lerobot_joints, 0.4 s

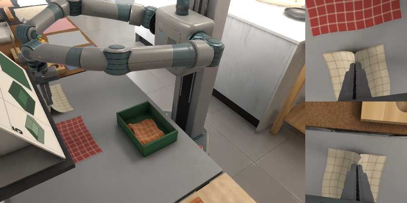R joints 102 32 -107 74 103 -83 -46, 726 -244 841, 0 1 -100, -100 6 0, 2. L joints 97 -5 -100 47 102 -87 -43, 737 -66 841, 0 0 -100, 100 -6 0, 2. Torso joints 549. Base. Camera 826 875 1549, -45 -63 -64, -83 55 4
{"right_j1.pos": 102.3, "right_j2.pos": 31.6, "right_j3.pos": -106.7, "right_j4.pos": 74.3, "right_j5.pos": 103.0, "right_j6.pos": -82.7, "right_j7.pos": -46.2, "right_grip.pos": 2, "left_j1.pos": 97.2, "left_j2.pos": -4.5, "left_j3.pos": -100.0, "left_j4.pos": 46.7, "left_j5.pos": 102.3, "left_j6.pos": -87.1, "left_j7.pos": -43.2, "left_grip.pos": 2, "t1.pos": 549.1, "forward.pos": 0.0, "left.pos": 0.0, "turn_left.pos": 0.0}

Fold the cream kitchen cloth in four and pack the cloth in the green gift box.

{"right_j1.pos": 106.7, "right_j2.pos": 30.2, "right_j3.pos": -106.4, "right_j4.pos": 72.7, "right_j5.pos": 106.0, "right_j6.pos": -87.0, "right_j7.pos": -47.7, "right_grip.pos": 0, "left_j1.pos": 101.3, "left_j2.pos": -3.4, "left_j3.pos": -98.6, "left_j4.pos": 47.7, "left_j5.pos": 104.6, "left_j6.pos": -90.8, "left_j7.pos": -41.4, "left_grip.pos": 0, "t1.pos": 549.1, "forward.pos": -0.1, "left.pos": 0.0, "turn_left.pos": 0.0}
